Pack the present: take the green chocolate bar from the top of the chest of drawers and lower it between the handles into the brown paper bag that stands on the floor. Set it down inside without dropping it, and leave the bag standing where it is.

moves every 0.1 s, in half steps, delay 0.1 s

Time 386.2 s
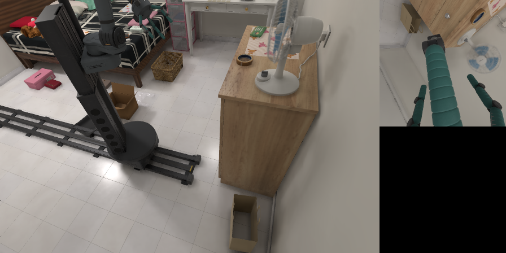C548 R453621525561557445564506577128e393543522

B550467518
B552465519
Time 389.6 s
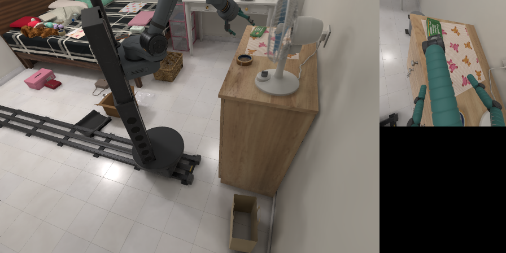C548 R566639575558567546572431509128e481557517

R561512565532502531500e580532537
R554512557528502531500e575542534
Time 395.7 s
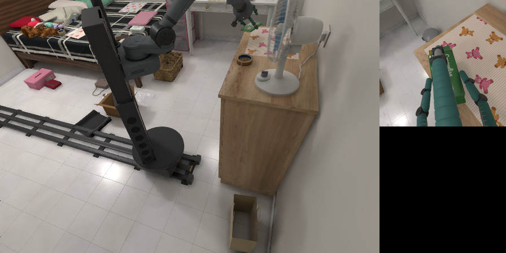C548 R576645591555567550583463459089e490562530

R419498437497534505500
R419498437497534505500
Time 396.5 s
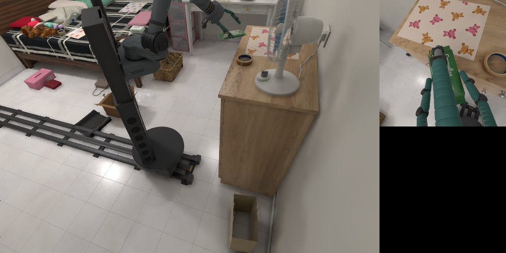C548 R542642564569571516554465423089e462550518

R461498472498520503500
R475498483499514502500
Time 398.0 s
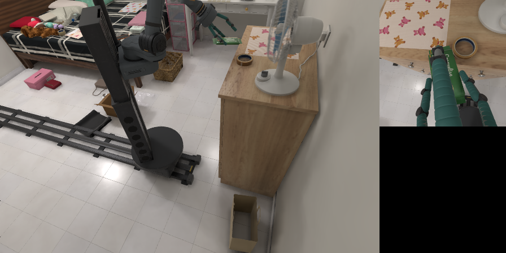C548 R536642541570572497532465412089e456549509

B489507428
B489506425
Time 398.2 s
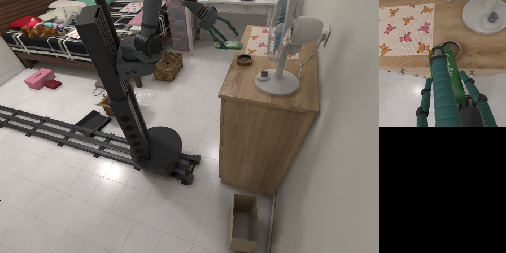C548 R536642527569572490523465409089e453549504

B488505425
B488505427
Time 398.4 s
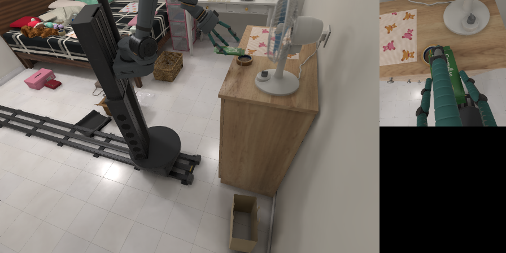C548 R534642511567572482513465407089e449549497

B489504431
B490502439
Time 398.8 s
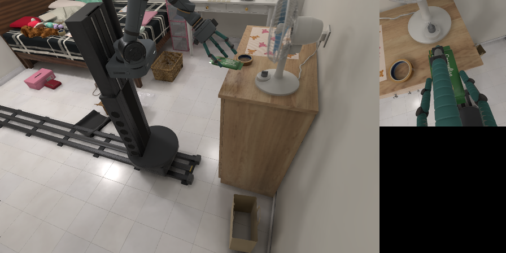C548 R526642483562572469494465406089e441549488

B495500471
B497500483
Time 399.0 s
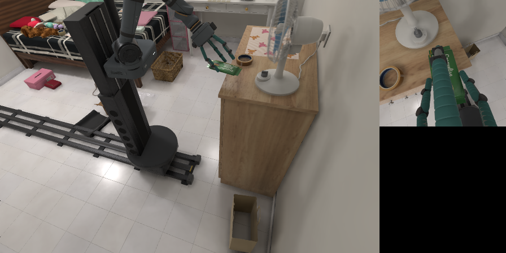C548 R523642476561572466489465407089e438549485

B501500492
B507500488
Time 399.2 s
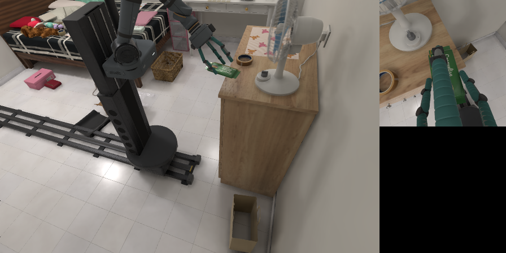C548 R522642473560572464486465407089e438549484

B515499475
B523498460
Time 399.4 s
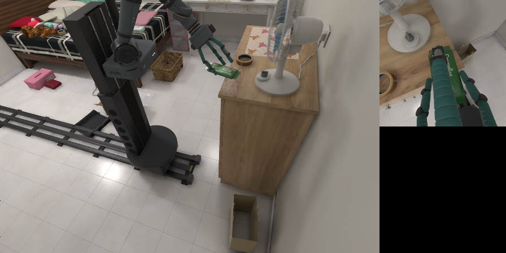C548 R522641470559571463484465408089e440549482

B530499448
B536500438
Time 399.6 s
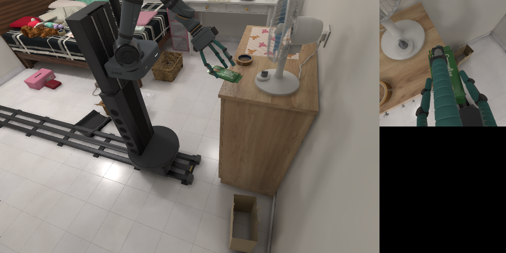C548 R524642458556572459478465409089e443549476

B540501431
B542504428
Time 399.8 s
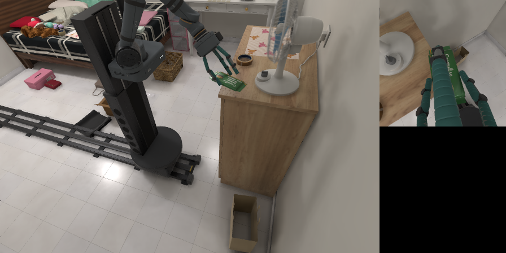C548 R526642443552572454469465411089e447549467

B542506427
B539507430
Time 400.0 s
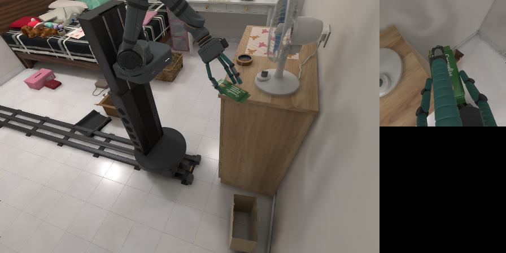C548 R527642425547572448460465415089e451549459

B535509436
B529510446
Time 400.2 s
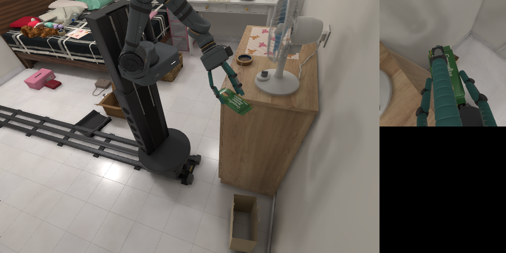C548 R526642410541572444451465420089e454549452

B523509456
B516506469
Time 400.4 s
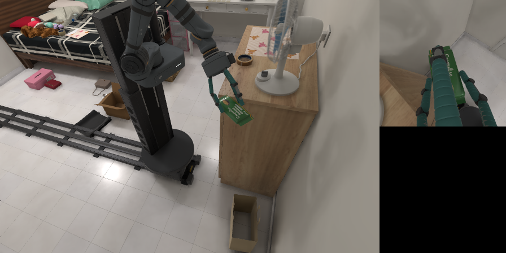C548 R525642399536572441445465424089e456549448

B509503484
hold
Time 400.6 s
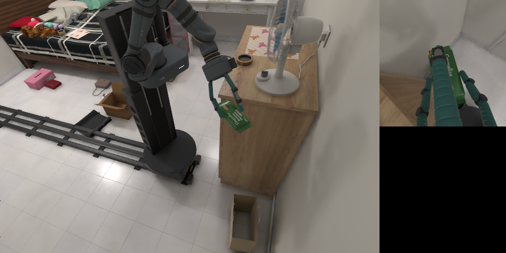C548 R524642394534572439442465427089e457549446

hold
hold
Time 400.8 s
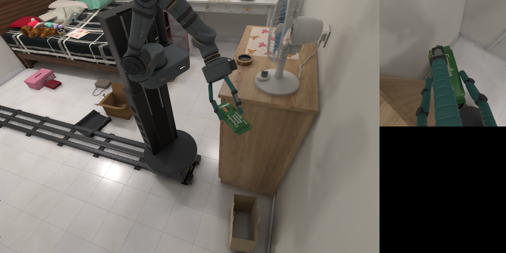C548 R523642393533572439441465427089e457549446

hold
hold
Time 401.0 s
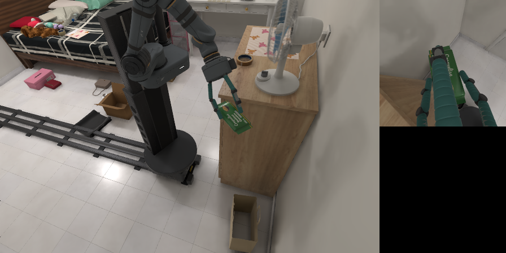C548 R523642394534572439442465427089e457549446

hold
hold
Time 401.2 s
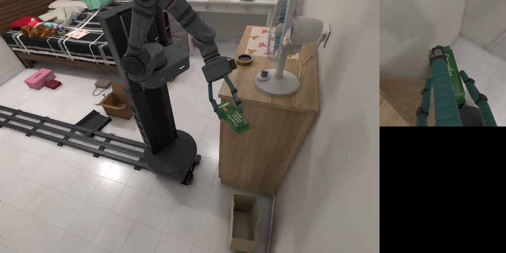C548 R523642394534572439442465427089e457549446

hold
R500504500
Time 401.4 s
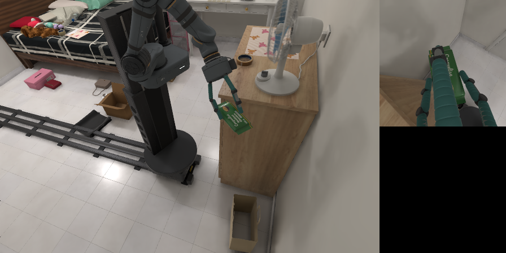C548 R523642394534572439442465427089e457549446

R500510500e500510500
R500514500e497516501
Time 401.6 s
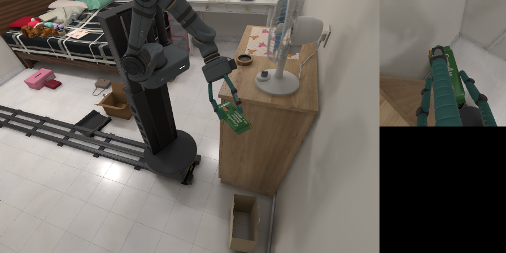C548 R523642394533572439441465427089e457550446

R500520500e497522501
R500528500e500528500
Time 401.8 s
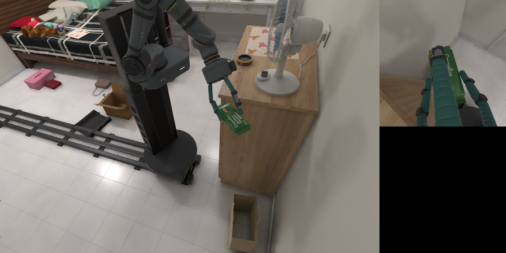C548 R523644394533572439442465427089e457552446

R500534500e500534500
R500540500e503536499
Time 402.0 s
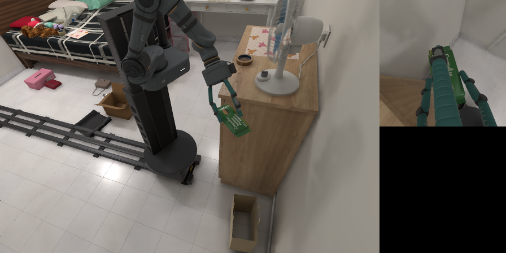C548 R523648394533572439441465427089e457556446

R500542500e503538499
R500544500e503540499
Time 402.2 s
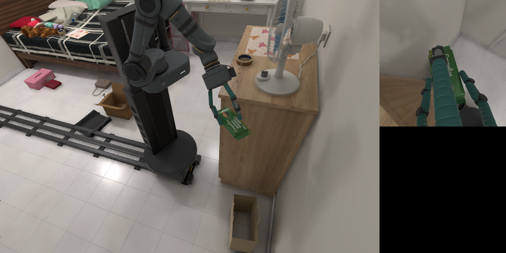C548 R523653394534572439442465427089e457560446

R499542502e500540500
R500542500e500542500
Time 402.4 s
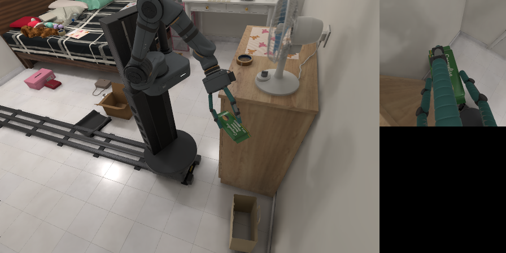C548 R523657394534572439442465427089e458564446

R498544499e500546500
R500542500e498544499
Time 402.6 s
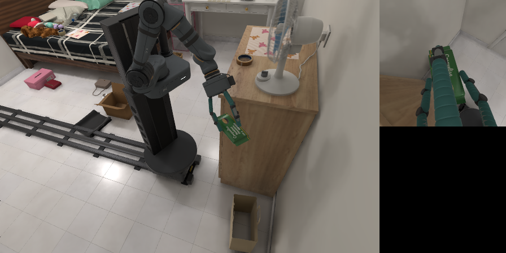C548 R523662394533572439442465427089e458569446

R500544500e500544500
R500544500e500544500
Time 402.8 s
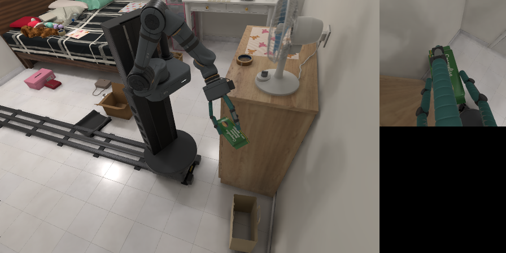C548 R523667394534572439442465427089e458574446

R500544500e500544500
R500542500e497544501
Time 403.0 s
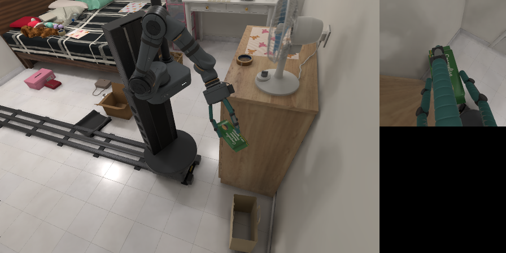C548 R523672394534572439442465427089e458579446

R500544500e500544500
R500540500e500540500
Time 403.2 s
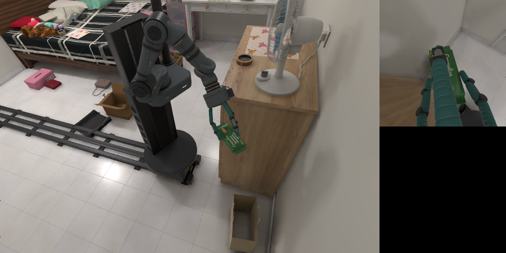C548 R523677394533572439442465427089e458584446

R499538502e498538499
R499542502e498542499
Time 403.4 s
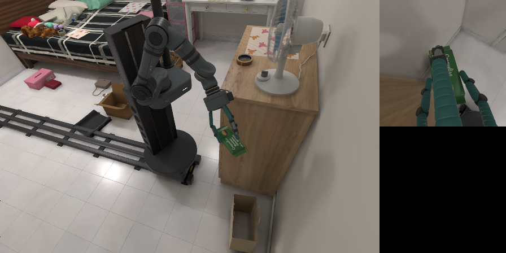C548 R523681394534572439442465427089e458588446

R500542500e497544501
R500542500e500544500
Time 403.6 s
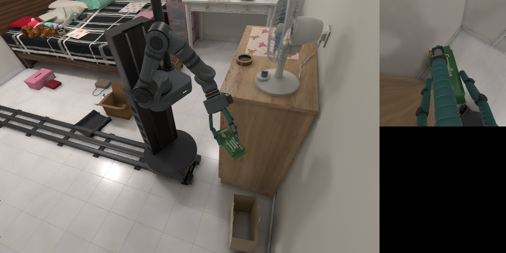C548 R523686394533572439442465427089e458593446

R498542499e498542499
R500544500e498544499
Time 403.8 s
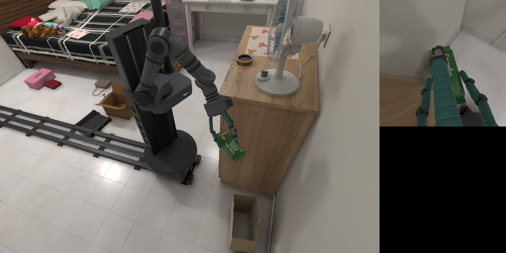C548 R523691394534572439442465427089e458598446

R500544500e500546500
R500546500e500546500
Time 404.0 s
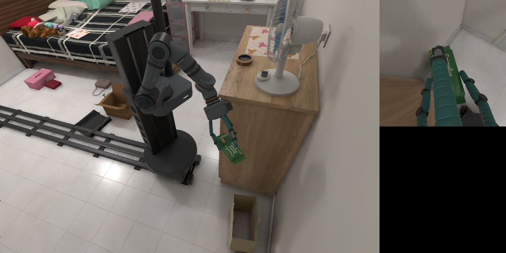C548 R523696394534572439442465427089e458603446

R500546500e500546500
R500546500e500544500
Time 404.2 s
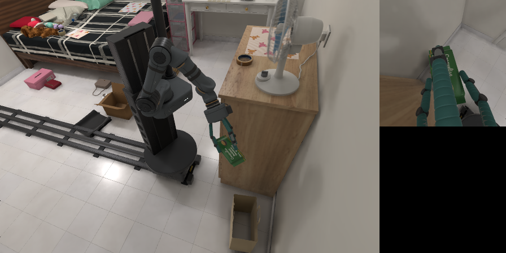C548 R523701394533572439442465427089e458608446

R500542500e497542501
R500538500e497540501
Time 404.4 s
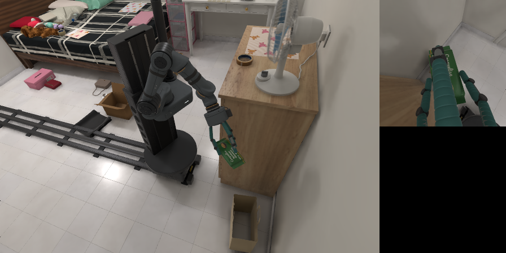C548 R523706394534572439442465427089e458613446

R499536502e500536500
R499538502e500538500
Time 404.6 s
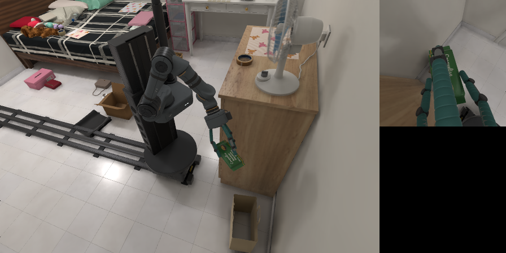C548 R523710394533572439442465427089e458617446

R500544500e500544500
R500544500e500546500
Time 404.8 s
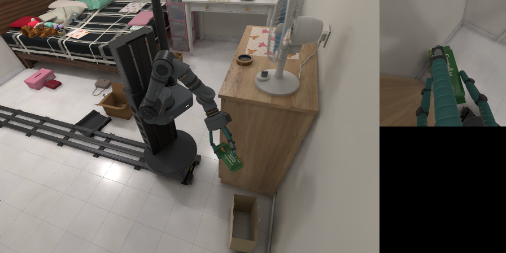C548 R523714394534572439442465427089e458621446

R500542500e500544500
R500544500e500544500
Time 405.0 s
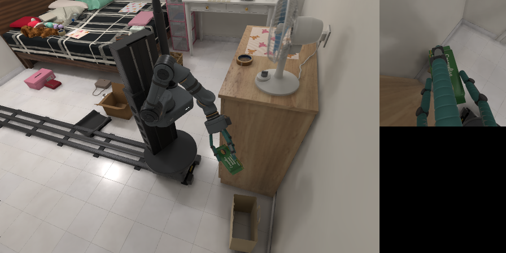C548 R523719394534572439442465427089e458626446

R500544500e500546500
R500544500e500546500
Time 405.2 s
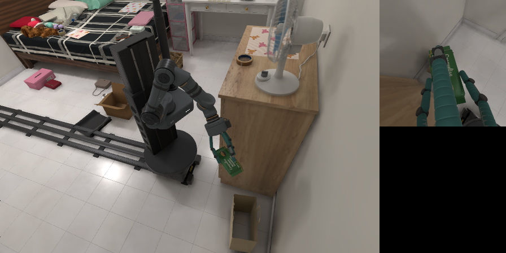C548 R523724394533572439442465427089e458631446

R500544500e500544500
R500544500e500544500
